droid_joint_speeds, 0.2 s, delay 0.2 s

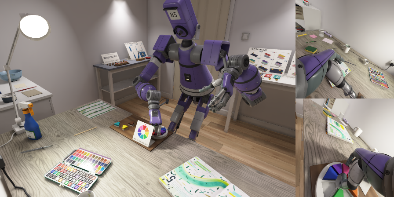R joints 70 17 -65 95 28 -59 24, 505 87 774, 6 6 -100, 73 68 9, 15, tips 17 26 107, 17 67 108, 6 45 63, -10 43 56. L joints 36 51 25 131 57 -87 87, 483 324 1057, 47 -62 -62, -69 -70 18, 96, tips 15 12 123, 21 -106 124, 4 -106 125, -13 -107 122. Torso joints 398. Base. Camera 1134 571 1342, -69 -61 -40, -66 75 -1

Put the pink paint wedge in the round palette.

[0.05, -0.05, -0.01, -0.07, 0.07, -0.10, -0.02, 1.00, 0.000, 0.000, 0.000, 0.000, 0.000, 0.000, 0.000, 0.000, 0.000, 0.000, 0.000, 0.000, 0.00, 0.00, 0.00, 0.00, 0.00, 0.00, 0.00, 0.00, 0.000, 0.000, 0.000, 0.000, 0.000, 0.000, 0.000, 0.000, 0.000, 0.000, 0.000, 0.000, 0.000, 0.000, 0.000, 0.00]
